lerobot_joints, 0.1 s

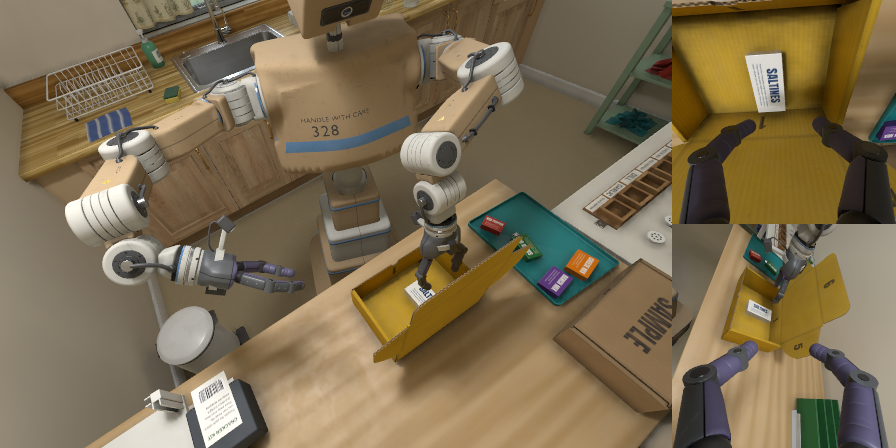R joints 105 40 -90 58 -64 55 90, 525 -201 1144, 11 86 -50, 73 27 63, 56, tips 0 -37 146, 0 36 147. L joints 112 -4 -116 64 -73 16 87, 513 106 978, 23 8 -97, -33 94 0, 62, tips 0 39 146, 0 -39 147. Torso joints 498. Base. Camera 783 -116 1609, -60 3 -80, 19 97 -12
{"right_j1.pos": 105.4, "right_j2.pos": 39.6, "right_j3.pos": -89.6, "right_j4.pos": 57.9, "right_j5.pos": -64.3, "right_j6.pos": 54.7, "right_j7.pos": 90.5, "right_grip.pos": 44, "right_thumb_x.pos": 0.0, "right_thumb_y.pos": -36.7, "right_thumb_z.pos": 146.2, "right_index_x.pos": 0.0, "right_index_y.pos": 35.7, "right_index_z.pos": 146.5, "left_j1.pos": 111.7, "left_j2.pos": -4.2, "left_j3.pos": -115.9, "left_j4.pos": 63.8, "left_j5.pos": -73.4, "left_j6.pos": 15.8, "left_j7.pos": 87.3, "left_grip.pos": 49, "left_thumb_x.pos": 0.0, "left_thumb_y.pos": 39.4, "left_thumb_z.pos": 146.1, "left_index_x.pos": 0.0, "left_index_y.pos": -38.8, "left_index_z.pos": 146.9, "t1.pos": 498.2, "forward.pos": 0.0, "left.pos": 0.0, "turn_left.pos": 0.0}

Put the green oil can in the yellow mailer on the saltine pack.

{"right_j1.pos": 105.6, "right_j2.pos": 39.6, "right_j3.pos": -89.6, "right_j4.pos": 57.9, "right_j5.pos": -64.4, "right_j6.pos": 54.7, "right_j7.pos": 90.5, "right_grip.pos": 45, "right_thumb_x.pos": 0.0, "right_thumb_y.pos": -37.3, "right_thumb_z.pos": 145.7, "right_index_x.pos": 0.0, "right_index_y.pos": 36.0, "right_index_z.pos": 146.6, "left_j1.pos": 114.4, "left_j2.pos": 9.5, "left_j3.pos": -115.0, "left_j4.pos": 81.4, "left_j5.pos": -72.0, "left_j6.pos": 11.2, "left_j7.pos": 86.9, "left_grip.pos": 49, "left_thumb_x.pos": 0.0, "left_thumb_y.pos": 39.6, "left_thumb_z.pos": 146.1, "left_index_x.pos": 0.0, "left_index_y.pos": -39.5, "left_index_z.pos": 146.9, "t1.pos": 496.9, "forward.pos": 0.0, "left.pos": 0.0, "turn_left.pos": 0.0}
